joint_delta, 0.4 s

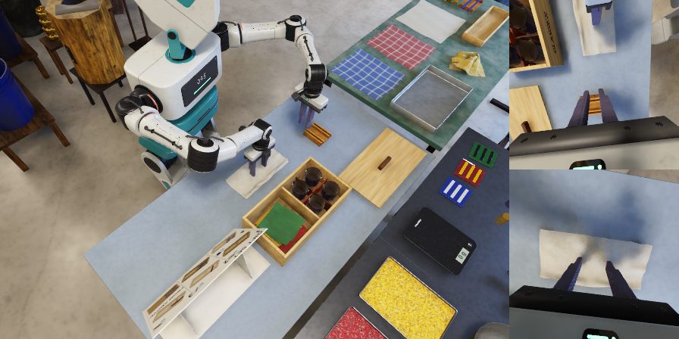R joints 98 8 -116 97 -84 64 -82, 401 1 21, 0 0 -100, 22 98 0, 58. L joints 93 45 -86 97 93 -95 -50, 484 221 158, 0 0 -100, -98 21 -1, 22. Torso joints 368. Base. Camera 758 -686 1211, -26 48 -84, 85 53 4

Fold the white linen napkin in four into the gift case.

R496499498498497498500500 B500500500
